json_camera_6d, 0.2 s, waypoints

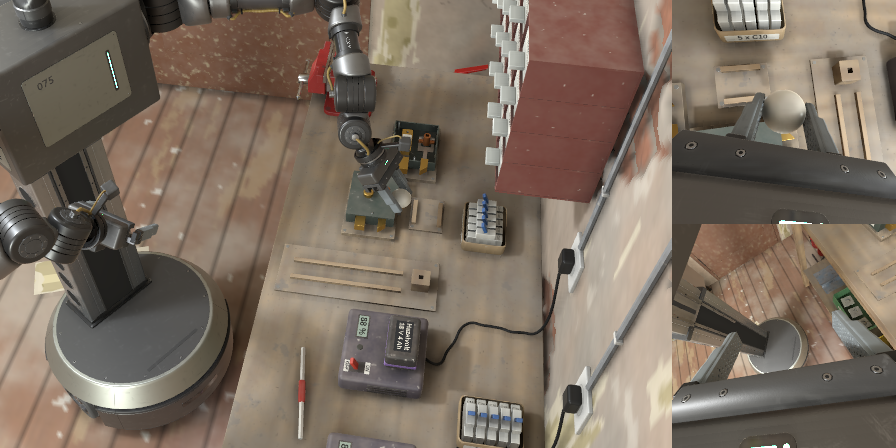R -405 -12 1473, 23 -15 96, 91 38 -16, 110. L 147 -56 1729, 52 71 47, -45 70 -55, 46. Base. Camera 1431, 1 -62 -78
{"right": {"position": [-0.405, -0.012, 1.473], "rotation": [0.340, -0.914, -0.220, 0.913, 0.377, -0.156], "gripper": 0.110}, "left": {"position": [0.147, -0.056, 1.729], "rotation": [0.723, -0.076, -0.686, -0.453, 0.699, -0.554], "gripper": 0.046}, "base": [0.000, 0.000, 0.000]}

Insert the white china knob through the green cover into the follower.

{"right": {"position": [-0.405, -0.012, 1.473], "rotation": [0.340, -0.915, -0.219, 0.913, 0.377, -0.157], "gripper": 0.110}, "left": {"position": [0.132, -0.099, 1.764], "rotation": [0.725, -0.075, -0.685, -0.452, 0.698, -0.555], "gripper": 0.036}, "base": [0.000, 0.000, 0.000]}
